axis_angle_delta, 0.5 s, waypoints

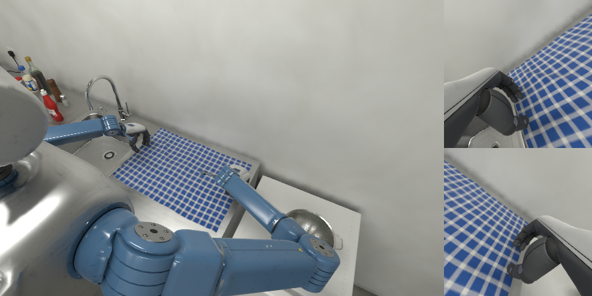R 682 -186 107, 2 1 -100, 100 0 2, 48, tips 21 31 177, 34 101 178, 9 101 178, -14 57 94, -30 55 85. L 695 401 105, 0 0 -100, -100 0 0, 48, tips 22 -32 177, 33 -101 178, 9 -101 178, -14 -57 94, -30 -55 84. Camera -10 -437 1149, 63 29 -72, 45 -89 3

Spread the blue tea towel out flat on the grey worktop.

right position: -0.1 0.0 -1.9; thumb: 0.0 0.0 0.0; index: 0.0 0.0 0.0; middle: 0.0 0.0 0.0; ring: 0.0 0.0 0.0; little: 0.0 0.0 0.0
left position: 0.2 0.0 -1.9; gripper: 4.8; thumb: 0.0 0.1 0.0; index: 0.0 0.0 0.0; middle: 0.0 0.0 0.0; ring: 0.0 0.0 0.0; little: -0.1 0.0 0.0
